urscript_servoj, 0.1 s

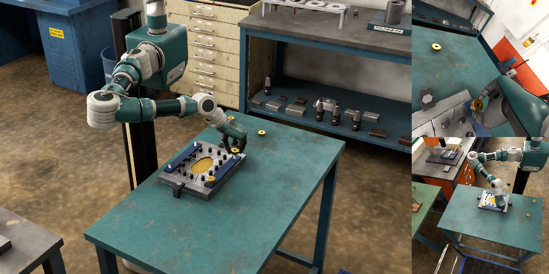R joints 96 74 -104 126 -111 49 -151, 467 -191 74, 0 0 -100, 87 50 0, 11, tips 15 29 124, 16 65 125, 6 45 63, -10 42 56, -22 41 51. Torso joints 649. Base. Camera 1051 -1426 993, -42 74 -53, 88 48 -3
servoj([1.6769, 1.3000, -1.8219, 2.1977, -1.9359, 0.8482, -2.6380])
rq_move(226)
set_thumb([0.015, 0.029, 0.124])
set_index([0.016, 0.065, 0.125])
set_middle([0.006, 0.045, 0.063])
set_ring([-0.010, 0.042, 0.056])
set_little([-0.022, 0.041, 0.051])
set_torso([0.649])
set_base([0.000, 0.000, 0.0000])

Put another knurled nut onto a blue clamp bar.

servoj([1.6712, 1.2995, -1.8241, 2.1959, -1.9432, 0.8432, -2.6365])
rq_move(255)
set_thumb([0.016, 0.042, 0.121])
set_index([0.017, 0.052, 0.122])
set_middle([0.006, 0.044, 0.063])
set_ring([-0.011, 0.042, 0.056])
set_little([-0.021, 0.041, 0.051])
